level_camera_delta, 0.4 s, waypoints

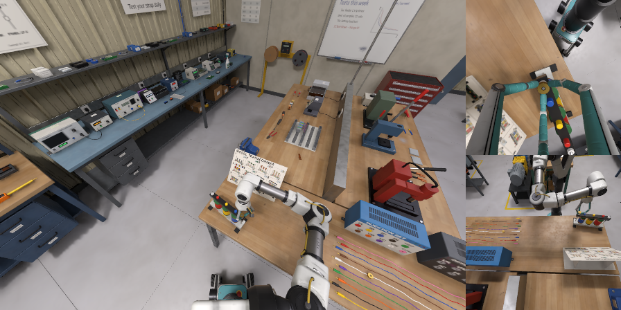R 53 958 385, 0 100 0, -100 0 -1, 23, tips 0 -18 199, 16 8 199, -16 9 199. Base. Camera 1137, 0 73 68, 100 0 0

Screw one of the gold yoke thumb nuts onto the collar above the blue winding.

R500501500500428500506t500496500i503502500m497502500 B500501500
